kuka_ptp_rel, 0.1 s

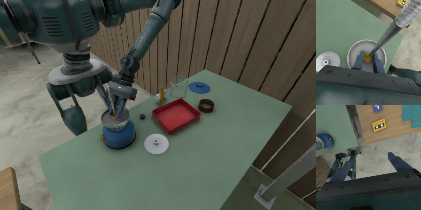R joints 153 -12 119 104 30 75 114, 322 -445 454, 0 0 -100, 0 -100 0, 110. L joints 104 20 -139 115 12 -17 90, 407 -16 144, 26 -62 -74, -92 -39 1, 25. Torso joints 439. Base. Camera 857 -179 570, -58 50 -65, 65 76 0

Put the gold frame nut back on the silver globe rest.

R: PTP_REL {A1 0.06, A2 -0.10, A3 -0.01, A4 0.09, A5 -0.01, A6 0.00, A7 0.00}
L: PTP_REL {A1 0.64, A2 -1.67, A3 -1.18, A4 -4.47, A5 -2.52, A6 9.85, A7 -3.36}
L: GRIP(19.2)
